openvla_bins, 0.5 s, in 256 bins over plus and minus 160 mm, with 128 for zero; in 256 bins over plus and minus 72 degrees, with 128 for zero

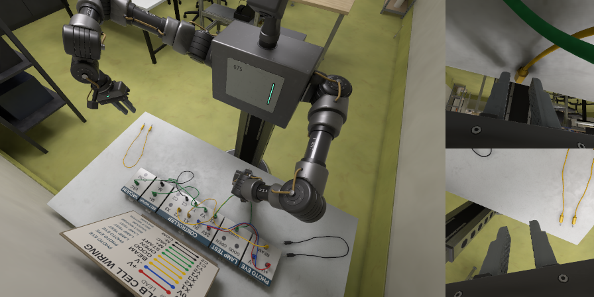R -374 -152 791, 24 47 85, -97 15 20, 26. L 128 127 1017, 22 -18 96, -94 -31 16, 26. Base. Camera 946, 3 -53 -84

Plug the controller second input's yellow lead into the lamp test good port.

128 128 128 128 128 128 59 128 128 132 128 128 128 0 128 128 128
